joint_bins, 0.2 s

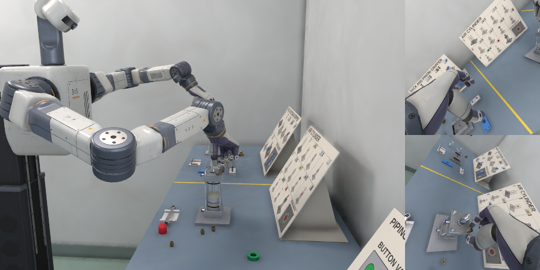R joints 70 29 -68 90 77 -66 -9, 582 -26 173, 0 -2 -100, 43 90 -2, 9, tips 15 30 124, 16 64 126, 6 44 71, -10 40 65, -22 40 57. L joints 121 84 -113 117 81 -62 26, 499 370 273, 0 0 -100, -98 17 0, 72, tips 15 -4 124, 23 -90 126, 6 -90 125, -10 -40 66, -21 -39 59. Torso joints 710. Base. Camera 629 -1146 517, -9 98 -20, 100 9 -1

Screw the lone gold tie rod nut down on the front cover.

132 113 133 92 170 100 35 24 128 128 128 128 128 128 128 128 129 128 128 129 128 128 129 128 128 128 128 128 128 128 190 128 128 128 128 128 128 128 128 128 128 128 128 128 128 128 128 128 128 128
